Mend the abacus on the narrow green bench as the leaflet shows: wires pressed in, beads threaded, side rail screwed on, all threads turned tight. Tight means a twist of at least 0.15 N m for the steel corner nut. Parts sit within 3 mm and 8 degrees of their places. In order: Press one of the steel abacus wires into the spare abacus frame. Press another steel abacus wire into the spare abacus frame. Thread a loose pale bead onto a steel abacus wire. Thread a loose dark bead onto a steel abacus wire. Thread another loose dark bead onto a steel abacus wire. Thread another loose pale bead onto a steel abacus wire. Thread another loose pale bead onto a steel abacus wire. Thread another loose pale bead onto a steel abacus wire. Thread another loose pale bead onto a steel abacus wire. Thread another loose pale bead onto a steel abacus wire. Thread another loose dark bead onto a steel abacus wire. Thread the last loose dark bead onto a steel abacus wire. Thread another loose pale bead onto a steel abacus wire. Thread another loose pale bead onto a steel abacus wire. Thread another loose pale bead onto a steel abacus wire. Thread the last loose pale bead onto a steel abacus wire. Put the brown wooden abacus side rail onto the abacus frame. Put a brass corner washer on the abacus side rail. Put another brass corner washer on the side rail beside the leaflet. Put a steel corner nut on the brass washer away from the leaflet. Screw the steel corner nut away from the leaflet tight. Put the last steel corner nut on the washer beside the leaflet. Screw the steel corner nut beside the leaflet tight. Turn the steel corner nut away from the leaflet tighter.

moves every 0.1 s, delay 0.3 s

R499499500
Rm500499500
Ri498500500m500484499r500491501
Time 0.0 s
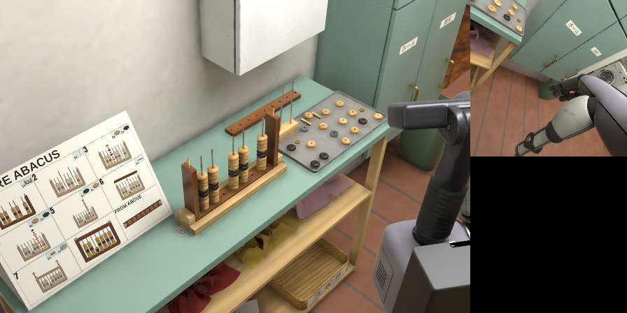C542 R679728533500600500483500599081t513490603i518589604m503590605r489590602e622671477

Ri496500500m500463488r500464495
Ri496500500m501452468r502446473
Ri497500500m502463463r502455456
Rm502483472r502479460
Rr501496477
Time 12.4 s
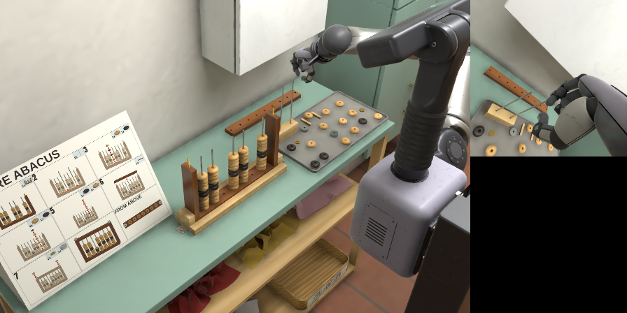C542 R546710568497600506458493590006t514526590i515553592m505537562r492534555e633672534

R485511516501521500500
R487510515501519500500
R489508512500516500500e473500503
R492506508500512500500
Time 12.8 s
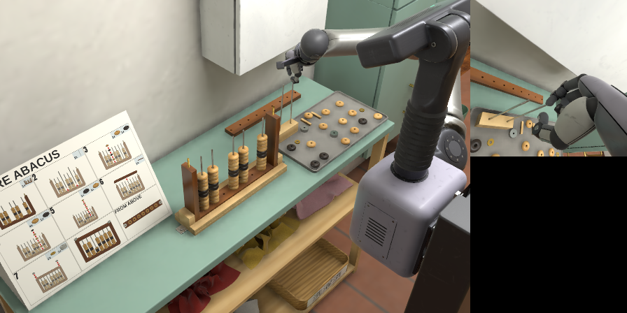C542 R541714574499600507483492598006t514526590i515553592m505537562r492534555e621667536

R495503505500508500500
hold
R499500500
hold
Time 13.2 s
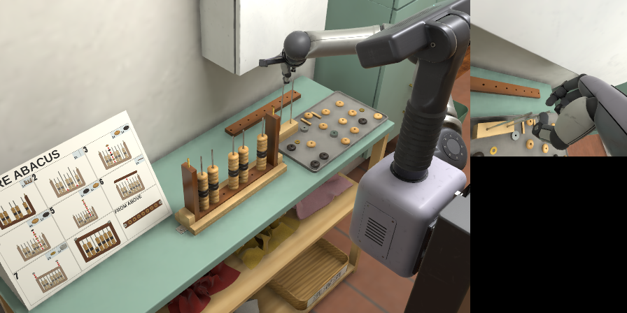C542 R538717578500600507500493600006t514526590i515553592m505537562r492534555e612667537

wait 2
R500502499
R501506499501500500500
R502512499
R502515500
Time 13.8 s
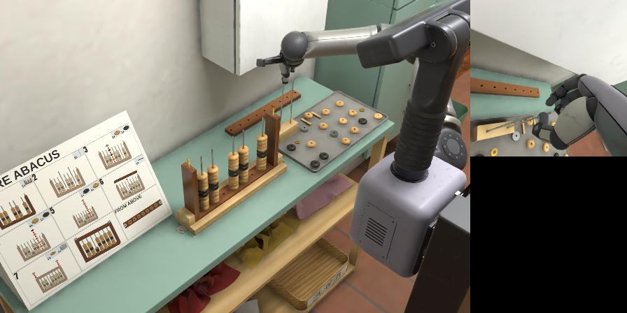C542 R538717578500600507501493600006t514526590i515553592m505537562r492534555e612667537

R501514499
R500511499
hold
hold
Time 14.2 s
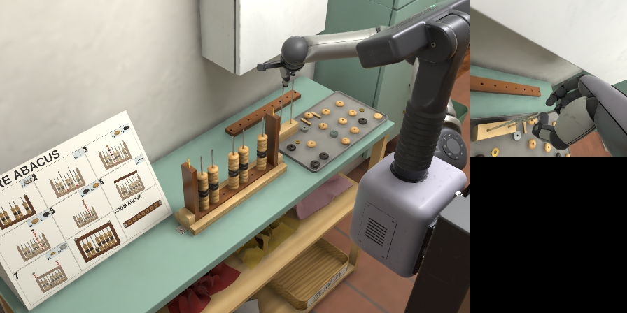C542 R538723579500600508501492600006t514526590i515553592m505537562r492534555e612669537

R499500499
Rt500505500i500496500
Ri500495500
Rt500505500i501495500
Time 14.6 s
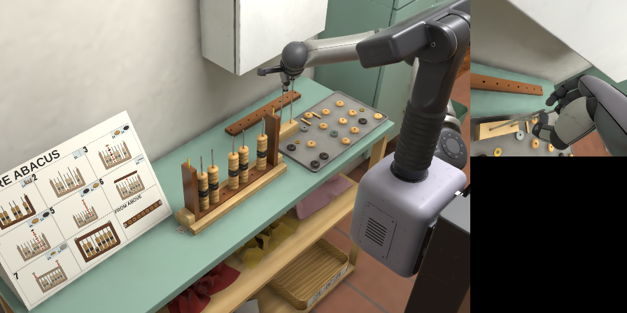C542 R538724579500600508501492600006t514526590i515553592m505537562r492534555e612669537

Ri501495500
Ri501495500
Rt500502500i500495499
Rt500503500i500496499
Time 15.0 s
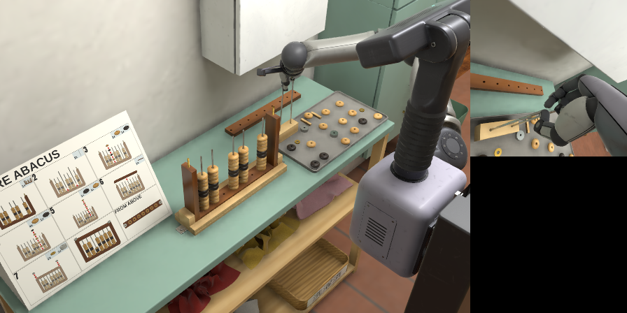C542 R538724579500600508501492600000t514531590i516548592m505537562r492534555e612669537

Rt500503500
Rt501503498i501496498
Rt502511493i503488492m500500498r500500498
Rt503518487i504482485m500500497
Rt504520485i505481483r500500497
